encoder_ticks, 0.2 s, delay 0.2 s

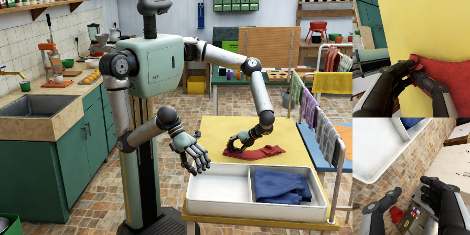R joints 7 5 -6 125 39 -90 -32, 579 -264 222, 66 0 -75, 75 0 66, 40, tips 0 -30 145, 23 28 147, 0 28 147, -23 28 147. L joints 79 27 -131 70 -76 46 -46, 350 265 32, -75 -16 -65, 63 13 -76, 3, tips 0 11 144, 23 -2 145, 0 -10 149, -23 -2 146. Torso joints 815. Base. Camera 1299 -1078 869, -66 65 -37, 71 70 -4
2127,2100,1977,3472,2497,1023,1687,40,0,-30,145,23,28,147,0,28,147,-23,28,147,2949,2360,554,2840,1181,2568,1526,3,0,11,144,23,-2,145,0,-10,149,-23,-2,146,815,0,0,2048

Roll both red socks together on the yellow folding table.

2127,2099,1978,3472,2497,1023,1687,40,0,-30,145,23,28,147,0,28,147,-23,27,146,2957,2363,554,2849,1170,2569,1529,45,0,36,145,23,-26,147,0,-30,147,-23,-26,146,815,0,0,2048
